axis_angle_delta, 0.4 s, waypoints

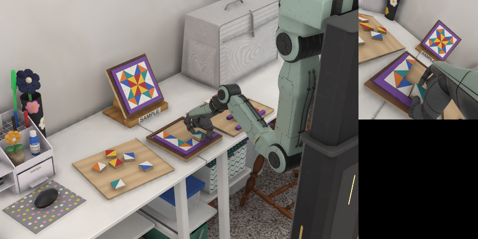R 525 -11 41, 0 0 -100, 99 16 0, 20, tips 22 29 129, 23 82 131, 8 54 76, -14 51 67. Base. Camera -896 1241 1283, 66 -54 -53, -63 -78 1

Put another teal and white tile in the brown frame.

position: -0.1 0.0 -1.0; gripper: 0.5; thumb: 0.0 0.4 -0.2; index: 0.1 -0.5 -0.2; middle: 0.0 0.0 0.0; ring: 0.0 0.0 0.0
base: 0.0 0.0 0.0
